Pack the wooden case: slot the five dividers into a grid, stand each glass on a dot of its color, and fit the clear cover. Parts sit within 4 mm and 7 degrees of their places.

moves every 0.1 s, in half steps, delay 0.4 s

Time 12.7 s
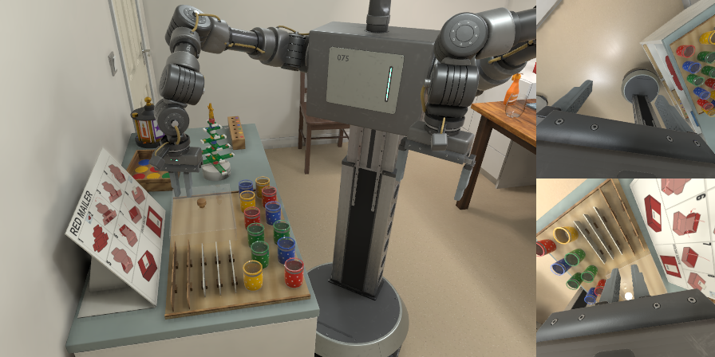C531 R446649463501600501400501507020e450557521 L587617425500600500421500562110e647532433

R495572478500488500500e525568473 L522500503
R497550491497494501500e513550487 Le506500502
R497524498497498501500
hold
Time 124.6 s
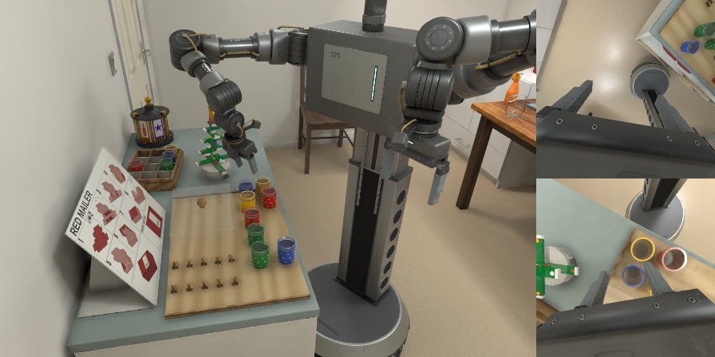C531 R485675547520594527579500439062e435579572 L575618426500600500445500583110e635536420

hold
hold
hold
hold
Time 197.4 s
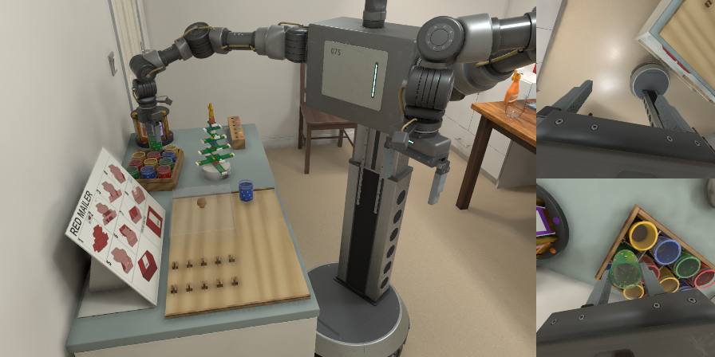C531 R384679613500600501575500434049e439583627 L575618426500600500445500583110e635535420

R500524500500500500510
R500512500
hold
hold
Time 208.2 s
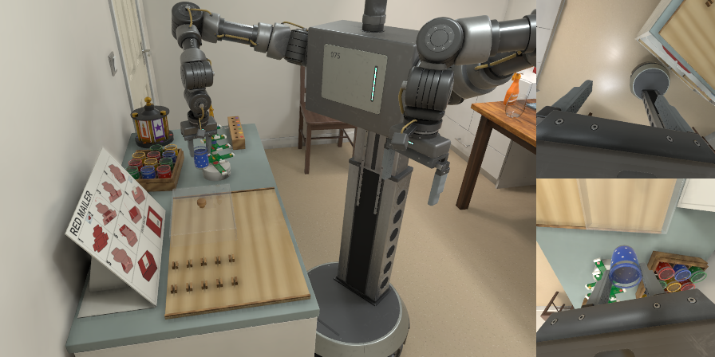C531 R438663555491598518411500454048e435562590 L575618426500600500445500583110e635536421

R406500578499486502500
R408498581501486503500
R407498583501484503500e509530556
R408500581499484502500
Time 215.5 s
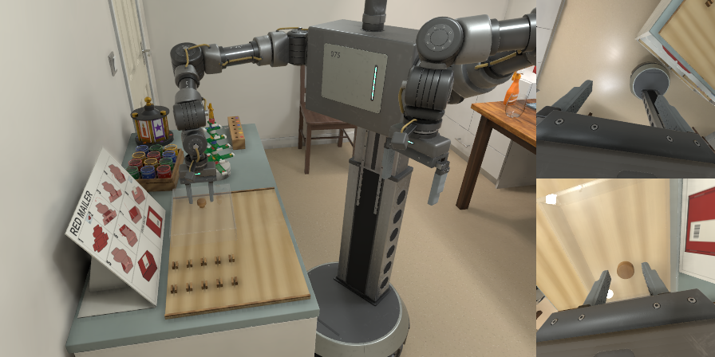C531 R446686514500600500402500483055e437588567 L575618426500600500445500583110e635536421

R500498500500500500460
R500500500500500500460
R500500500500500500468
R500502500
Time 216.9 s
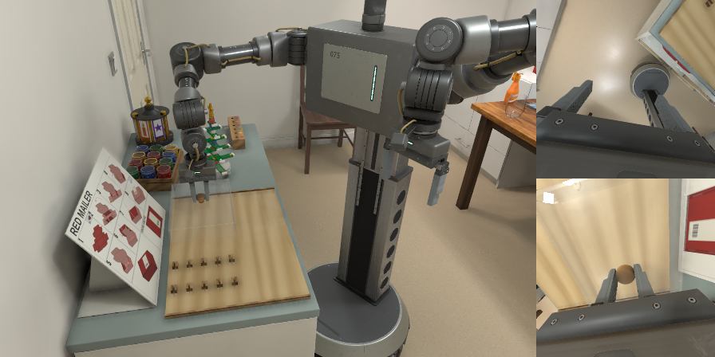C531 R446682514500600500402500482029e437588568 L575618426500600500445500583110e635536421

R488376517e516394527
R488378517e520404528
R489374515e527402528
R485376518e532406530
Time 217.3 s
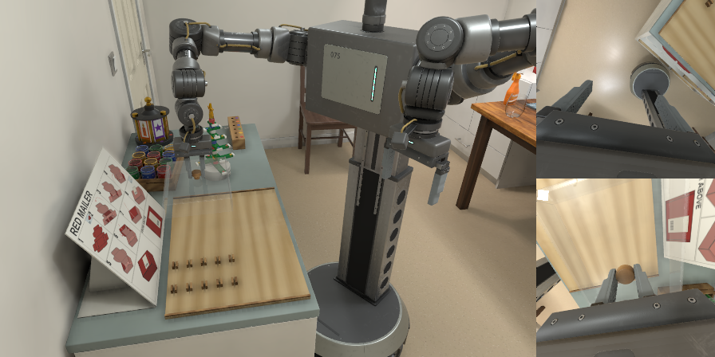C531 R444660517500600500402500482029e436570572 L575618426500600500445500583110e635536421

R477382526500502500500e532416536
R464390539e533422545
R448408554500504500500e526438553
R435426569499504502500e518460559
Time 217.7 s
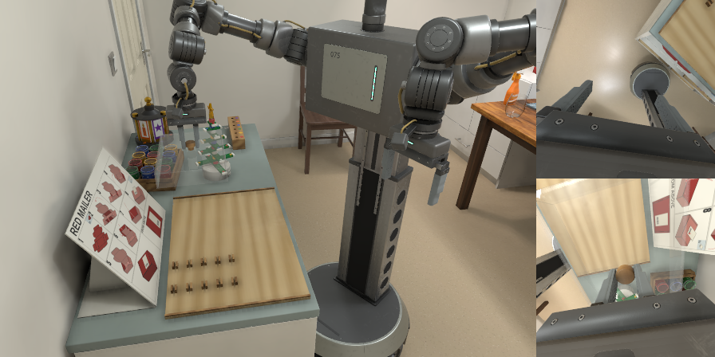C531 R442636520500600500402500482029e440551578 L575618426500600500445500583110e635536421

R425450580499506502500e507482559
R418466586502506501500e502494556
R416482588502506501500e499502548
R416490586500506500500e498508544
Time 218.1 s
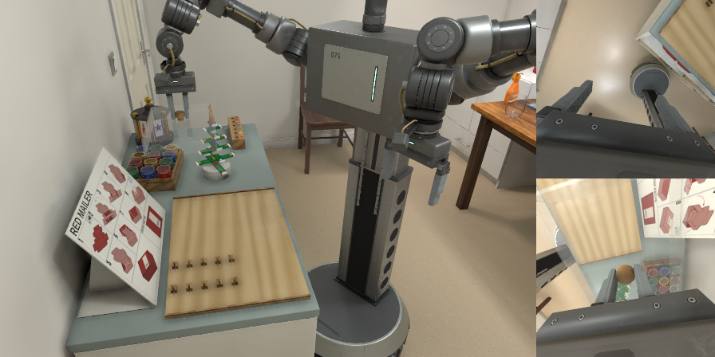C531 R434616528501600500401501484029e446535586 L575618426500600500445500583110e635536421

R416496586499506502500e496512537
R416502588501506503500e494514530
R420516587501506503500e490520524
R425534587502506501500e487528521
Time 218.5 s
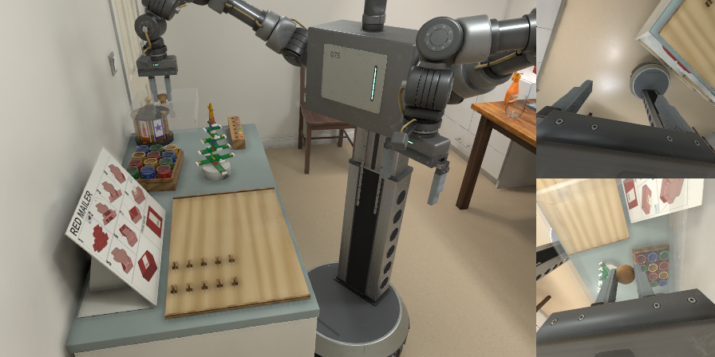C531 R417610545500600500401500487029e447534598 L575618426500600500445500583110e635536421

R435556581500506500500
R444574574
R459592566
R468602559e476574534
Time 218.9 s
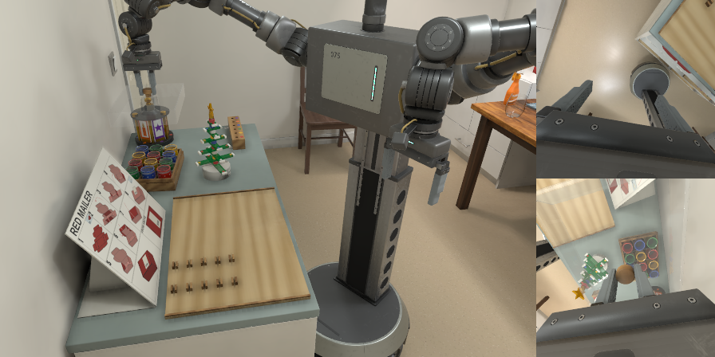C531 R401612562500600500400500491029e446536604 L575618426500600500445500583110e635536421

R479608550e476582534
R485612546e480584533
R488612542e484582528
R488610542e488580523
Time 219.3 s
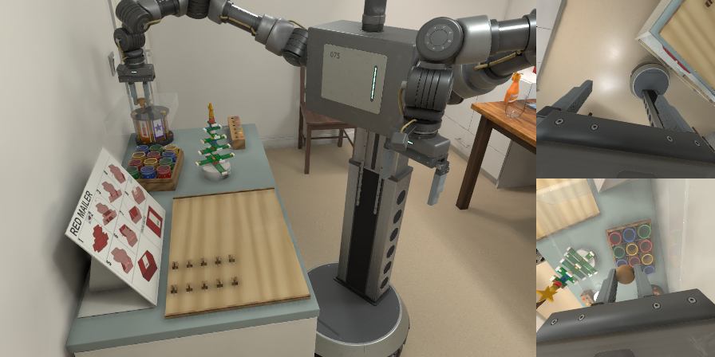C531 R391628576500600500400500493029e442546610 L575618426500600500445500583110e635536421

R491606539e490574516
R492596531e494566513
R496574520e495550503
R499548508e497532497
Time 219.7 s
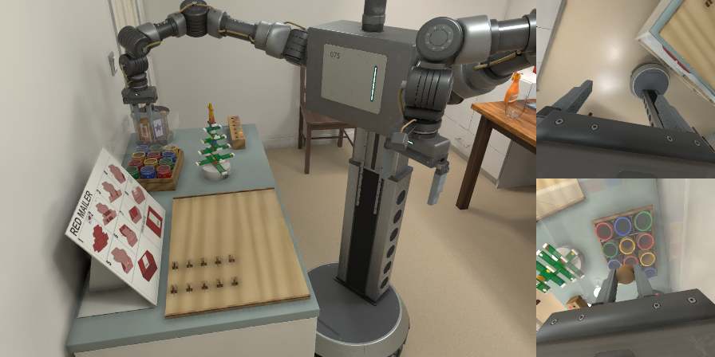C531 R387650585500600500400500493029e438562616 L575618426500600500445500583110e635536421

R502520501e499516497
hold
hold
hold
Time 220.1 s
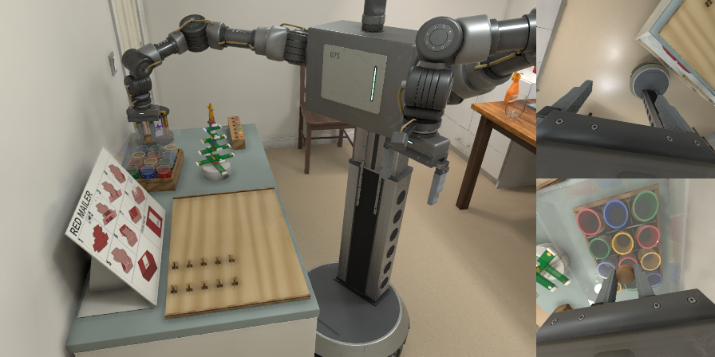C531 R386668591500600500400500493029e436575618 L575618426500600500445500583110e635536421

hold
R500498500
hold
R501502498
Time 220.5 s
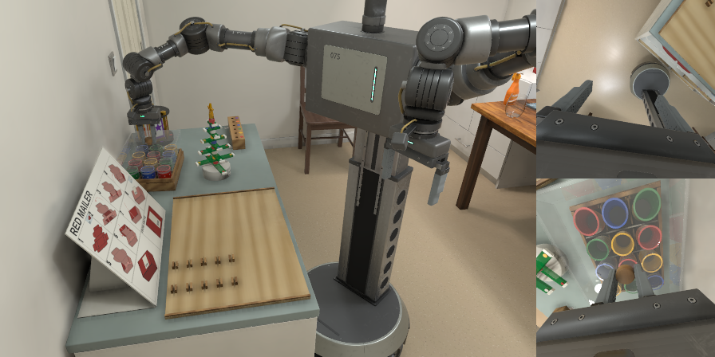C531 R386670591500600500400500493029e436577618 L575618426500600500445500583110e635536421

R501506498502502501500
R501508498
R500508500
R500510500
R502510501e499516502
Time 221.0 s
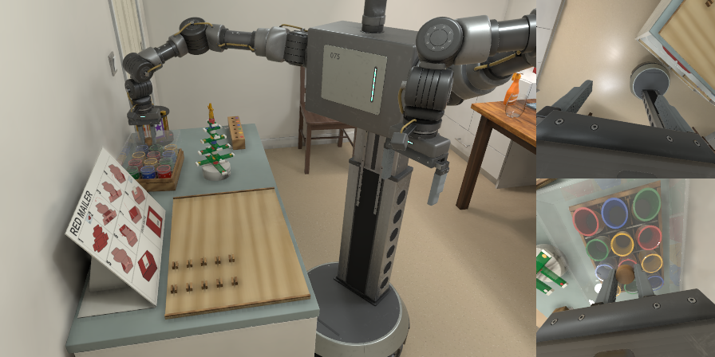C531 R386670591500600500400500493029e436578618 L575618426500600500445500583110e635536421

R502508501
R502508501
R501510498
R503510499
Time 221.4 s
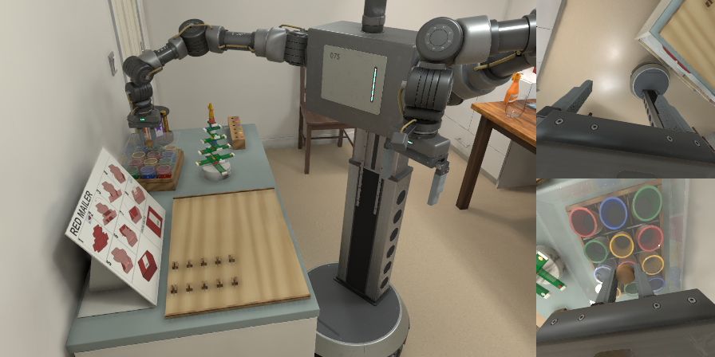C531 R386673591500600501400500494029e436579617 L575618426500600500445500583110e635536421

R502508501
R500508500
R500510500
R500510500
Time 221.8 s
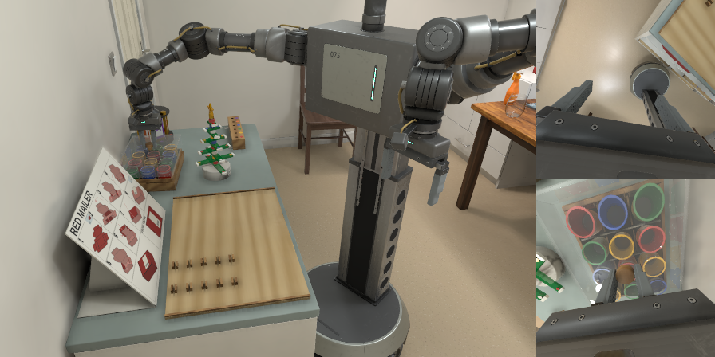C531 R386675591500600501400500494029e436581617 L575618426500600500445500583110e635536421

R502508501
R502508501
R502508501
R502510501
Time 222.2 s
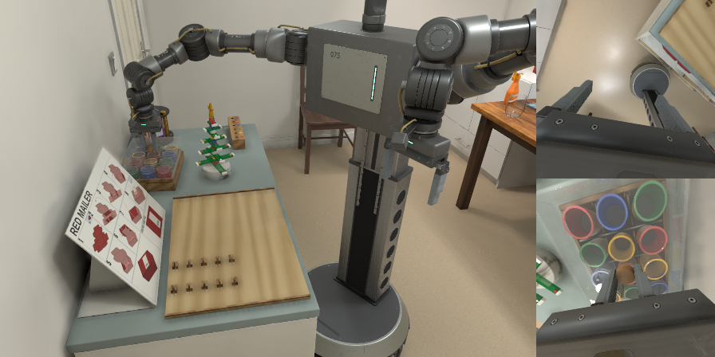C531 R386678591500600501400500494029e435583616 L575618426500600500445500583110e635536421

R500510500
R500512500500500500517
R501506498
hold
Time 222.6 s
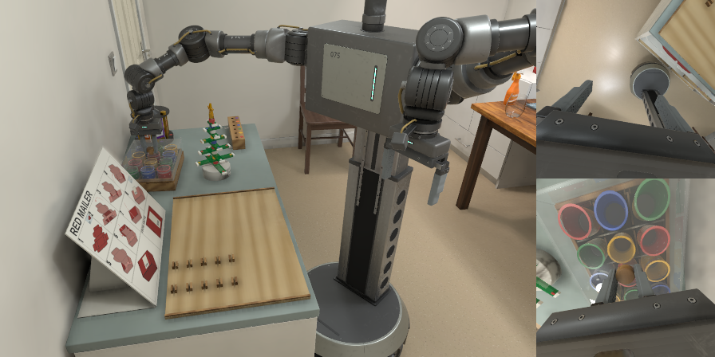C531 R386680591500600501400500494029e435584616 L575618426500600500445500583110e635536421

R502500501
hold
hold
hold
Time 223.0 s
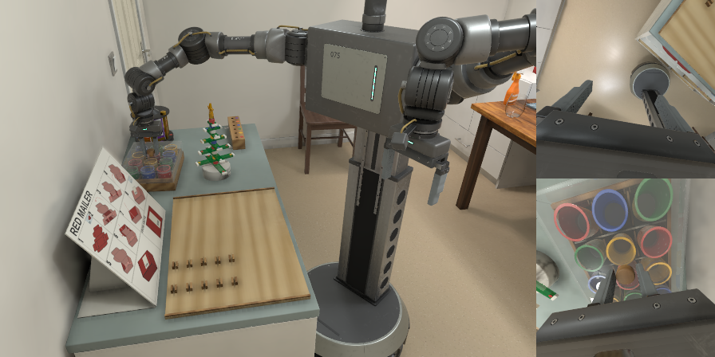C531 R386682591500600500400500494043e435585615 L575618426500600500445500583110e635536421

R500486500
R500468500
R503446497
R510434491500500500534
R525436468
R544444443
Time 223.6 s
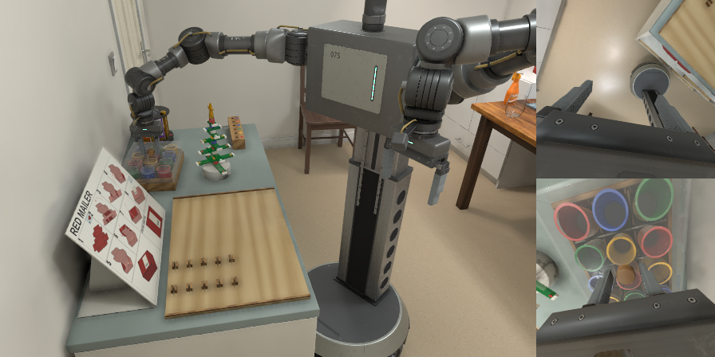C531 R386682591500600501400500494046e435585615 L575618426500600500445500583110e635536421

R561454424e502470501
R569456413e499472489
R569460413e498474482
R565464420498500499500e498470476
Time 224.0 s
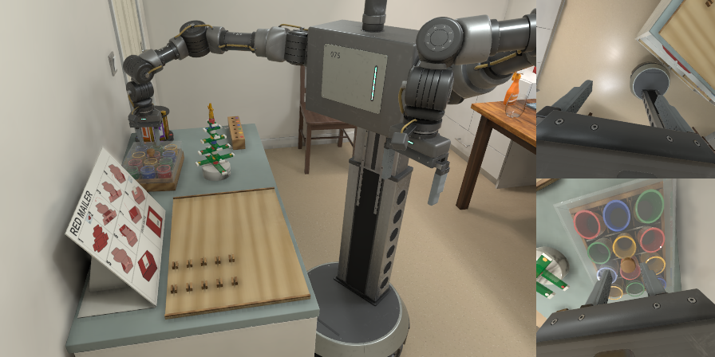C531 R388670589500600501400500494057e436579619 L575618426500600500445500583110e635536421

R550474439e498472476
R532484462
R515492482
hold
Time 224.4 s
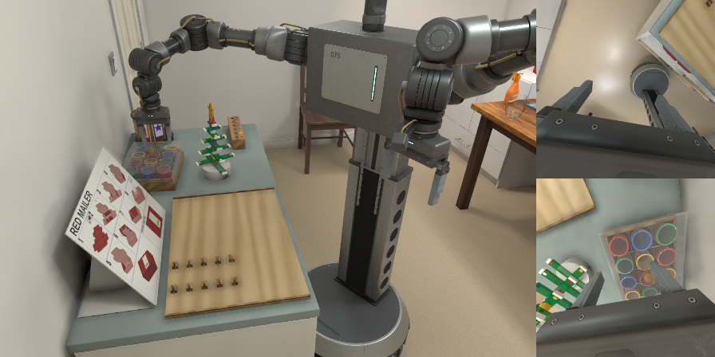C531 R400661573499600501400499494080e436574618 L575618426500600500445500583110e635536421

R500500500
hold
hold
hold
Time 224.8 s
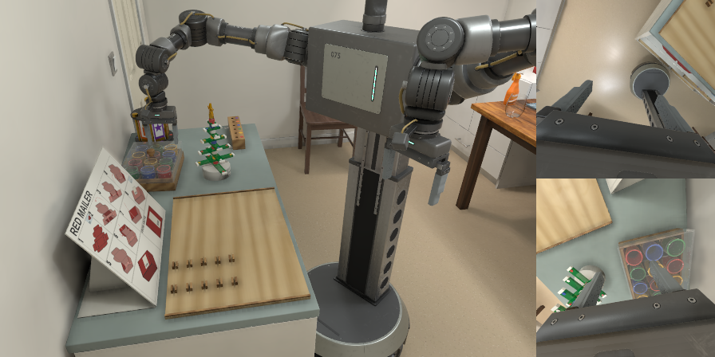C531 R408657564499600500400499494080e436570614 L575618426500600500445500583110e635536421

hold
hold
hold
hold
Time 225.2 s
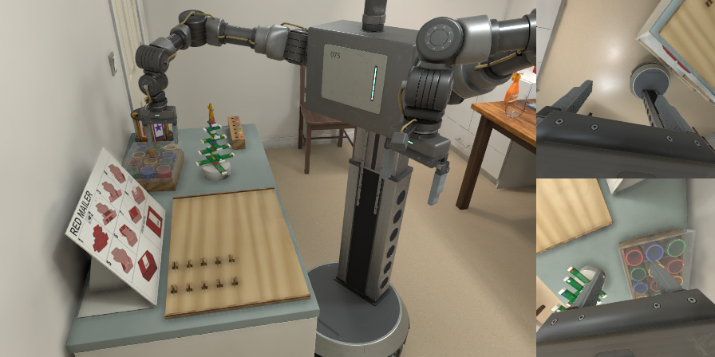C531 R408657564500600500400500494080e436570614 L575618426500600500445500583110e635536421

hold
hold
hold
hold
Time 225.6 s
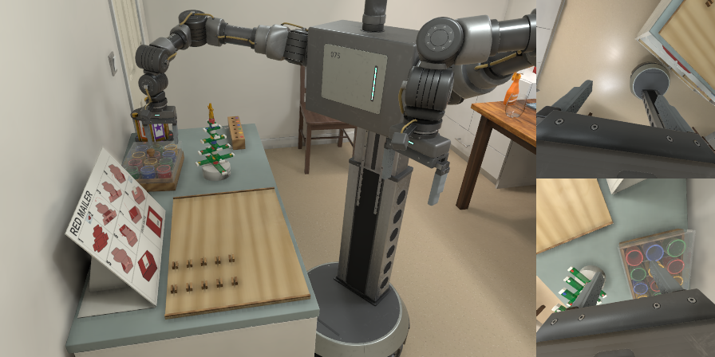C531 R408657564500600500400500494080e436570614 L575618426500600500445500583110e635536421

hold
hold
hold
hold
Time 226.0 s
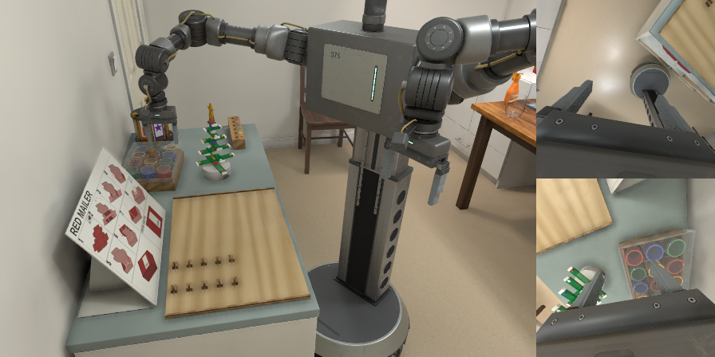C531 R408657564500600500400500494080e436570614 L575618426500600500445500583110e635536421

done
